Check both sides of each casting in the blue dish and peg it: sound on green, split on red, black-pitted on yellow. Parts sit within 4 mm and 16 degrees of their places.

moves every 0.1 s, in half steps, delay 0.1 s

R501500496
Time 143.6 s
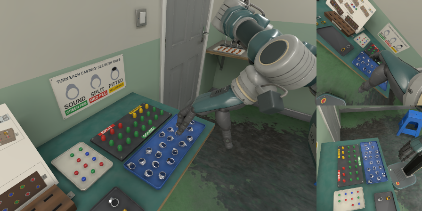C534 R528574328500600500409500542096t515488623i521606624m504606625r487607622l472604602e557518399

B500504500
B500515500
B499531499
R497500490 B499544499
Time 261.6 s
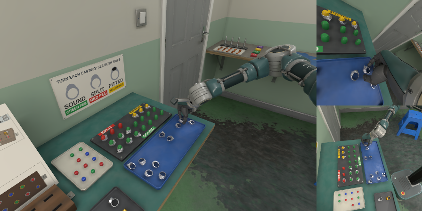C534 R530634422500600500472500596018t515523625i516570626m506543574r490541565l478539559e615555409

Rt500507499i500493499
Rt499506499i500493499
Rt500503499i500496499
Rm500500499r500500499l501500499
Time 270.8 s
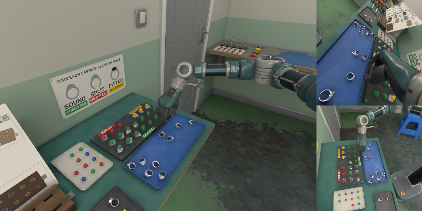C534 R516624411497600503435501424018t515523625i515570626m506543574r490541566l479539560e608564408

R539510498495482496500
R516504498
R503500497
hold
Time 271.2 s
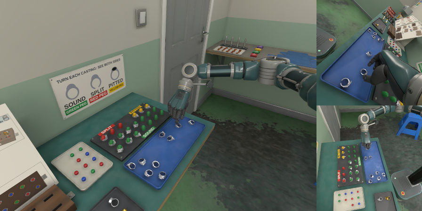C534 R525626411499600500448500415018t515523625i515570626m506543574r490541566l479539560e611565408

R501500498
R501510498
R501522498
R499528497
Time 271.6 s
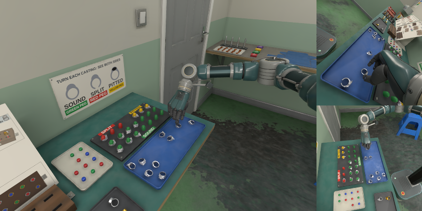C534 R525628411500600500448500415018t515523625i515570626m506543574r490541566l479539560e611565408

R499526497
R501520496
R503512499
R501504498
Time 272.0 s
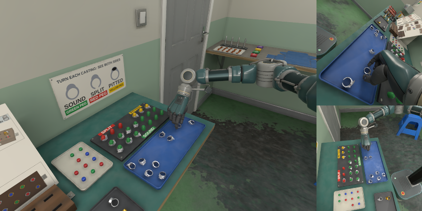C534 R525633411500600500448500415018t515523625i515570626m506543574r490541566l479539560e610567408

hold
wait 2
Rt500507500i500494500
hold
Rt500507499i500493499
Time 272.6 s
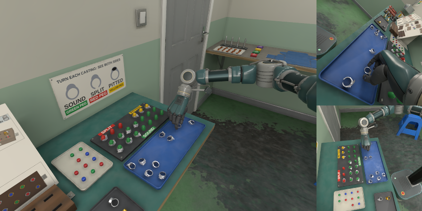C534 R525634411500600500448500415017t515524625i515569626m506543574r490541566l479539560e610567408

Rt499506499i500493499
Rt500503499i500496499l500500499
Rm500500498r500500499
R501494498r500500498l500501498
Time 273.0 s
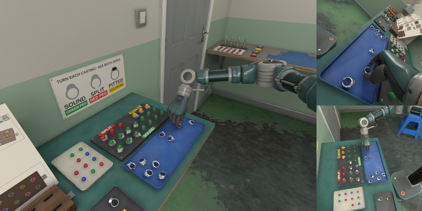C534 R525634411500600500448500415010t515529625i515565626m506543574r490540566l479539560e610567408

R503484497
R503468493495504496500
R504456484487512490500
R502450473475520482500
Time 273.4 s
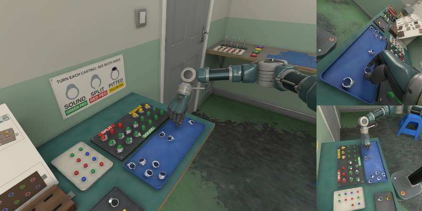C534 R526631411501600498447499415010t515529625i515564626m506543572r491540564l479540558e610566408

R501452464463526475500e484490502
R496458460454532469500e478500500
R493462463451534466500e477510498
R489464463449534465500e475514497
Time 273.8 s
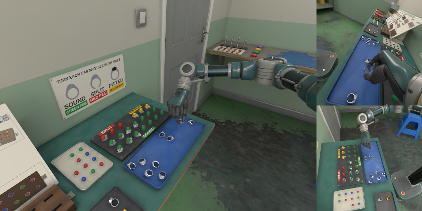C534 R526621404515595472431490428010t515529625i515564626m506543572r491540564l479540558e608565408

R480460469451536466500e475510499
R473456475451536466500e477508498
R466454482451536466500e474516496
R461454491449536465500e472526493
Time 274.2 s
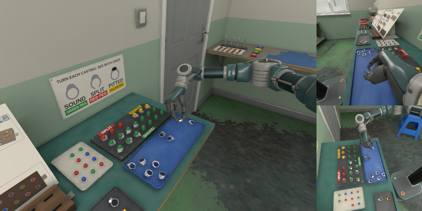C534 R522612396524573436413487453010t515529625i515564626m506543572r491540564l479540558e604567408

R456456498449536465500e474538490
R452456507451536466500e473546487
R447458514451536466500e472544485
R444462521451536466500e470542484
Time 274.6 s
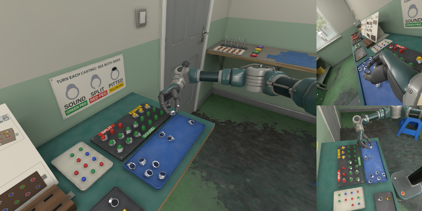C534 R513601395518538409402499481010t515529625i515564626m506543572r491540564l479540558e599574406

R444466527453534466500e469540481
R452474529458530471500e470536484
R462482526466524478500e475526486
R474488516478516485500e482516491
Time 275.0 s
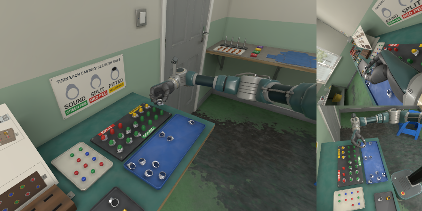C534 R500593401499503400402519502010t515529625i515564626m506543572r491540564l479540558e593582403

R489494506
hold
hold
hold
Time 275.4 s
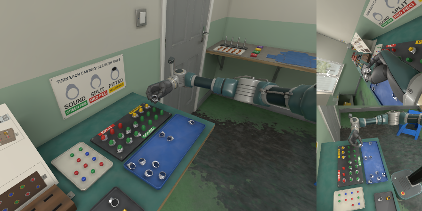C534 R497591404492493401404526506010t515529625i515564626m506543572r491540564l479540558e591584401

hold
R491514484512504496500
R479530470524510492500e511510500
R470546462537514487500e517508500
R463558462548518482500
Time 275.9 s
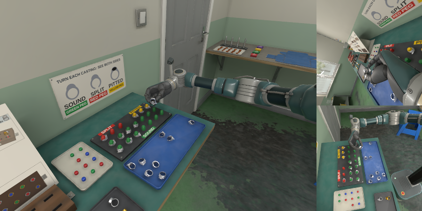C534 R494595401489502401405528511010t515529625i515564626m506543572r491540564l479540558e593584402

R464562466555520481500
R468560472557520480500
R472554483557520480500
R478548491559520480500
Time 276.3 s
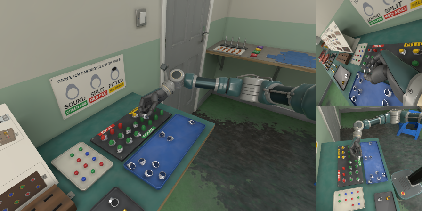C534 R486609395479539411412532535010t515529625i515564626m506543572r491540564l479540558e597582403

R483540500559520480500
R490530505559520480500
R496518511559522480500
R499508514559522480500
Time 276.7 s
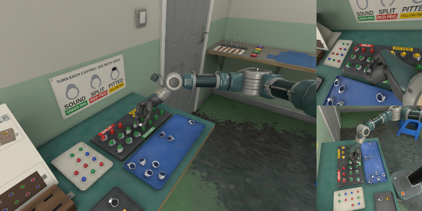C534 R482619396477575438423525559010t515529625i515564626m506543572r491540564l479540558e596575405

R502502518557520481500
R506500517552518482500e467484498
R509502514543516485500
R509506510533512487500
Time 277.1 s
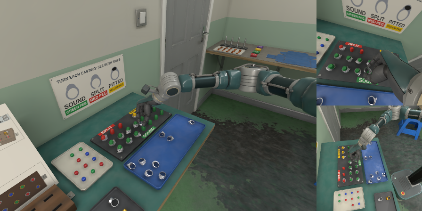C534 R483621401482595476435507576010t515529625i515564626m506543572r491540564l479540558e591571405

R505512504520508493500
R502514501
hold
hold
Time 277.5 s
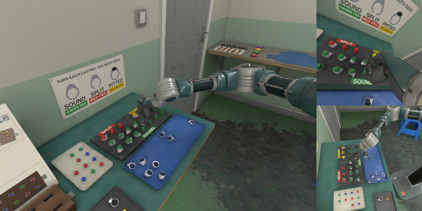C534 R484624403486599492440498580010t515529625i515564626m506543572r491540564l479540558e588571405

R501500496
hold
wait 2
R503502499
R503508499
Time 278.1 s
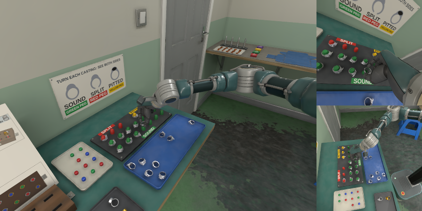C534 R484624403486599492440498580010t515529625i515564626m506543572r491540564l479540558e588572404

R503516499
R501520498
R501520498
R501518498
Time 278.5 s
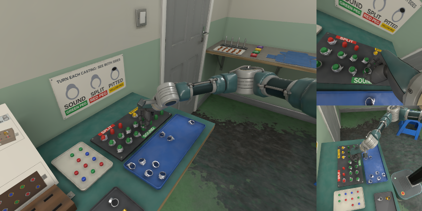C534 R484628403486599492440498580010t515529625i515564626m506543572r491540564l479540558e588573404

R501514496
R501508496
R501504498
hold
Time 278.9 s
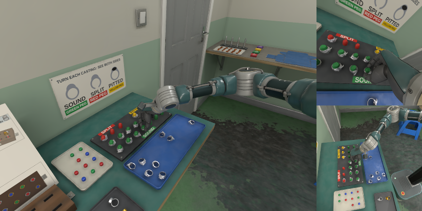C534 R484631403486599492440498580010t515529625i515564626m506543572r491540564l479540558e588574404

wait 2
R501496498t500501500i500499500
R501494498t500501500i500499500
R501492498t500499500i500501500
R501488496t500498500i500502500
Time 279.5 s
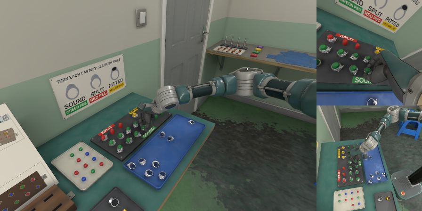C534 R484631404486599492440498580011t515528625i515565626m506543572r491540564l479540558e587574404

R501476496t500497500i500503500
R502464494500496500500t500497500i500503500
R506464485503486499500t500497500i500504500m500500501r500500501l500500501
R510472469503472499500
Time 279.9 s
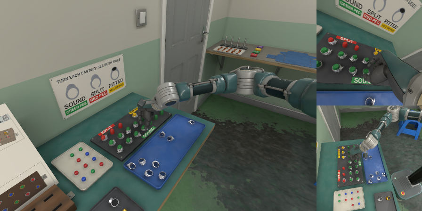C534 R484626403486599492439498579015t515525625i515567626m506543572r491540564l479540558e588573404

R514484454504458500500r500500502e522484509
R518494443504446500500m500500501l500499501
R519498435505438498500
R521498431507434498500
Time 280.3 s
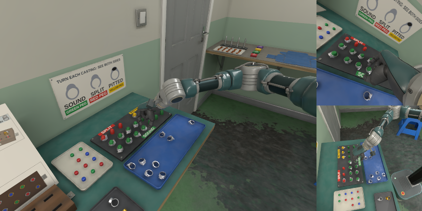C534 R487623395489599492419496559018t515524625i515570626m506543573r491540566l479539559e593570406

R520498428507434498500
R521500429505434498500
R521500429505432498500e507488503
R521498431506432500500e499486502
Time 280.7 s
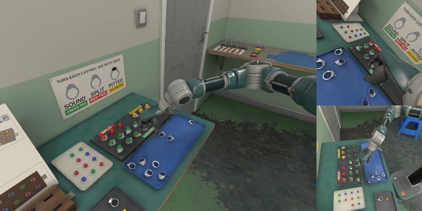C534 R491623381495600493401496515018t515524625i515570626m506543574r491540566l479539559e596568407

R521498431506434500500
R521500429505434498500
R521506431505436498500
R519514436505440498500
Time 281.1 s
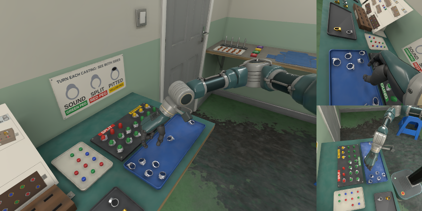C534 R495623366498600496406497467018t515524625i515570626m506543574r491540566l479539559e594567407

R517518446505450498500
R514516460503462499500
R509508478502480501500
R504502491
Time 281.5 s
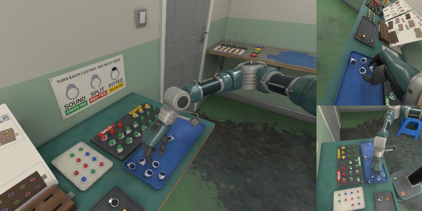C534 R498626356500600500424500435018t515524625i515570626m506543574r491540566l479539559e590569406

hold
hold
hold
R499510497500488500500
R499522497500480500500
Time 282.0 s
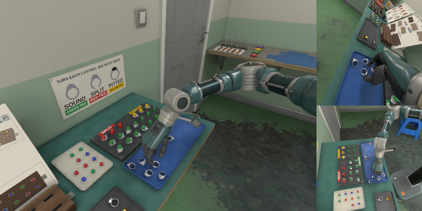C534 R499626355500600500426500433018t515524625i515570626m506543574r491540566l479539559e589569405

R501528498500484500500
R501526498500492500500
R501520496
R501514496
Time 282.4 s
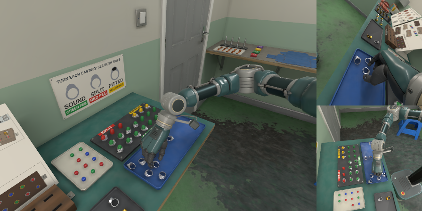C534 R498632355500600500434500425018t515524625i515570626m506543574r491540566l479539559e588572404

hold
R501502498
hold
hold
R501498498500486500500
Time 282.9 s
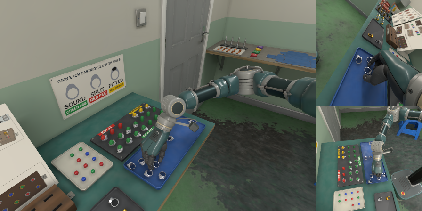C534 R498634355500600500434500425018t515524625i515570626m506543574r491540566l479539559e587573404

R501498498500476500500
R501498496500480500500e488498497
hold
hold
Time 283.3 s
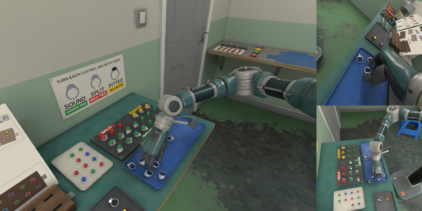C534 R499634355500600500443500418018t515524625i515570626m506543574r491540566l479539559e586573404

hold
R501500498
hold
R501502498
R501502498
hold
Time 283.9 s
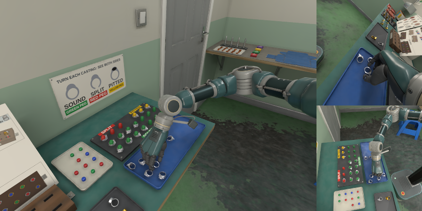C534 R499634355500600500443500418018t515524625i515570626m506543574r491540566l479539559e586573404

hold
Rt500506500i500494500
hold
Rt500506500i500493500
Rt500505499i500491499
R502502501t500505500i501491499
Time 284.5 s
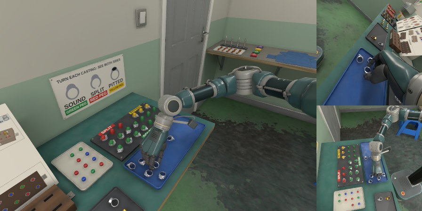C534 R498634355500600500443499418011t515529625i515567626m506543574r491540566l479539559e585573404

Rt500503499i501494498
R502496501m500500499r500500499l500500499
R503486499m500500498r499500498
R505470498496504494500i500496499l500501498
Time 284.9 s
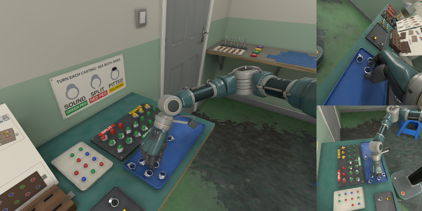C534 R499634355500600500443500418010t515529625i515564626m506543574r491540566l478539559e586573404

R513456499489510485500r500500498
R522448504480518475500
R529448507470526467500
R531452508462530459500
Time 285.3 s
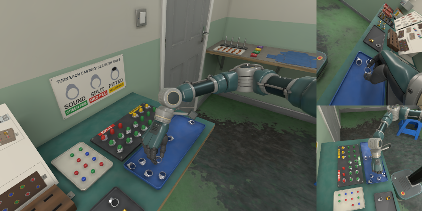C534 R501626355509599491438499422010t515529625i515564626m507543572r490540564l478540557e587570405

R529456507458532453500
R522456511458534453500e509494504
R516452513458534453500e509492504
R509446516458534453500
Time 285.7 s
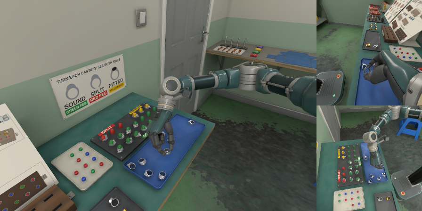C534 R508616356533585459421501439010t515529625i515564626m507543572r490540563l478540557e590569406

R503444519458534453500
R495442524458532453500
R488442530458532453500
R482440536458532453500
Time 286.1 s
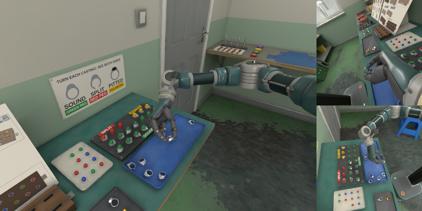C534 R509603360542554427410513458010t515529625i515564626m507543572r490540563l478540557e592568406

R475440542459534452500
R469442546460532454500e492524493
R466446549461532457500e489538489
R468458548466528461500e487536489
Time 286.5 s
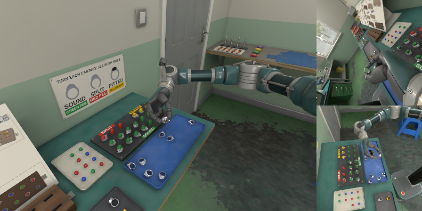C534 R504588368533514407410534473010t515529625i515564626m507543572r490540563l478540557e591570406

R474466539471522469500e487524490
R483478526482514480500e490516494
R492490510
R498496499499502497500
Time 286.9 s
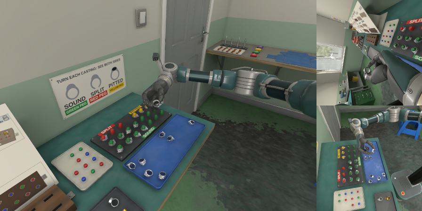C534 R497580377518488402415549479010t515529625i515564626m507543572r490540563l478540557e589576404

hold
hold
R491522494513504499500e493510495
R476546495527512496500e495508496
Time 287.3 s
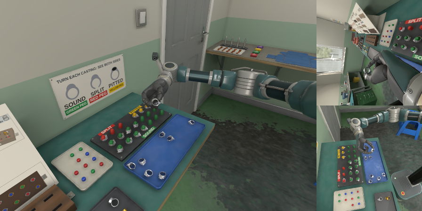C534 R497580377517487402416550479010t515529625i515564626m507543572r490540563l478540557e589576404

R464566499542518493500
R461578506551522490500
R460586519560526489500
R462584530565528489500
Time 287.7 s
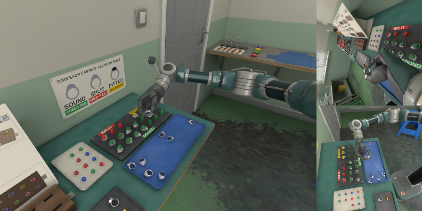C534 R490594378506514401417556503010t515529625i515564626m507543572r490540563l478540557e588576404

R466576543565528489500
R471566553565528489500
R480554563565528489500
R486544570565526489500
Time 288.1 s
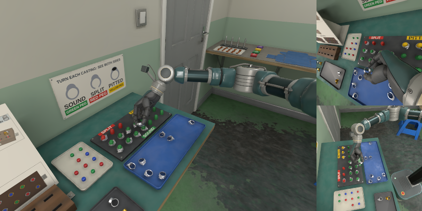C534 R482612388491556418427552544010t515529625i515564626m507543572r490540563l478540557e587571405

R492530576566526490500e486466503
R497518578566528490500
R504506577563528488500
R509504570558526489500
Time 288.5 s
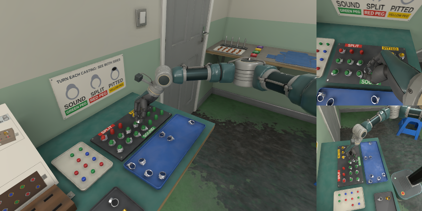C534 R479621405484587454442529576010t515529625i515564626m507543572r490540563l478540557e585565405

R510504558549520491500
R509508542537516493500
R506510522521510495500
R504512506509504499500
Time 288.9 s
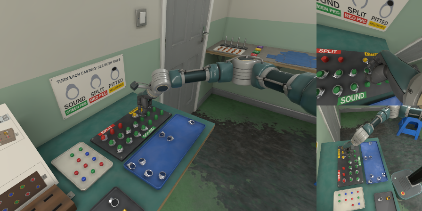C534 R481622419486598489456504590010t515529625i515564626m507543572r490540563l478540557e582563405

hold
hold
R501500496
hold
